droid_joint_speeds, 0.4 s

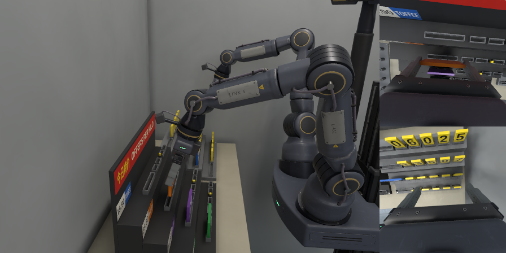R joints -12 1 -32 98 -12 56 -19, 433 -400 254, 34 0 -94, 0 -100 0, 110. L joints 5 20 15 96 -34 52 23, 528 224 206, 34 0 -94, 0 -100 0, 99. Torso joints 473. Base. Camera 421 1008 620, 7 -94 -33, -100 -8 2

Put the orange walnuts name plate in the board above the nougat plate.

[0.00, 0.00, 0.00, 0.00, 0.00, 0.00, 0.00, 0.00, 0.01, 0.09, -0.04, 0.04, -0.06, -0.13, 0.05, 0.17, 0.000, 0.000, 0.000, 0.000]
